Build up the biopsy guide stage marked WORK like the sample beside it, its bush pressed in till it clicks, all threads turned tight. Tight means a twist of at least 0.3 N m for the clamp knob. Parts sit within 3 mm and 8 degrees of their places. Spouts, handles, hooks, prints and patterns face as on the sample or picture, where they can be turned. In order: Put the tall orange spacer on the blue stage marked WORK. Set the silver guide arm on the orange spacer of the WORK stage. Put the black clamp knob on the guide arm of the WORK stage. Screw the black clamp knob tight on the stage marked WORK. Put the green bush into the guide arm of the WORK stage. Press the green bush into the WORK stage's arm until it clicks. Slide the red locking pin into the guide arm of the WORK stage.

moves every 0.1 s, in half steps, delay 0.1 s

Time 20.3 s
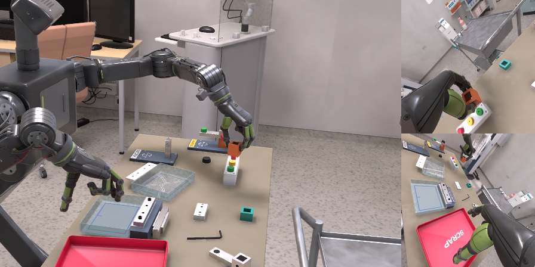C522 R451645501500600501585500553096t515488623i524605624m506606625r490540566l479539560e370637484 L538656617499600500407499536028t515476624i523433625m506433625r490458556l478458551e475614692

L496496501 B493520571
B493519568
B494517561
B496514551
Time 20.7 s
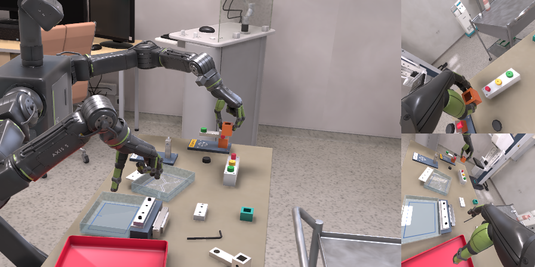C522 R472645528500600500572500570096t515488623i524605624m506606625r490540566l479539560e397638494 L533656660499600500401499516028t515476624i523433625m506433625r490458556l478458551e456614720

B497510538
B498506523
hold
hold
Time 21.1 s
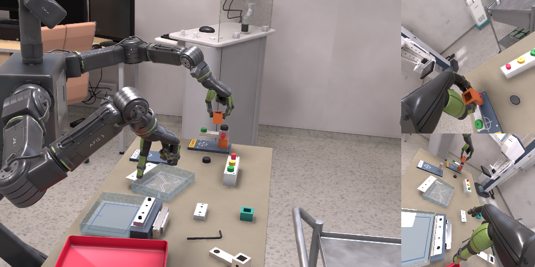C522 R482645545500600500563500578096t515488623i524605624m506606625r490540566l479539560e411638502 L526656683499600499400499504028t515476624i523433625m506433625r490458556l478458551e443614733

hold
hold
hold
hold
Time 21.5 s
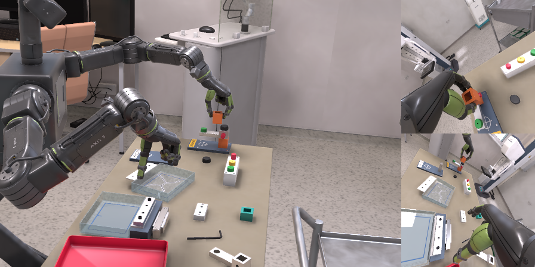C522 R482645544500600500563500578096t515488623i524605624m506606625r490540566l479539560e411638502 L526656682499600500400499504028t515476624i523433625m506433625r490458556l478458551e443614733

hold
hold
hold
L479498491500502500500
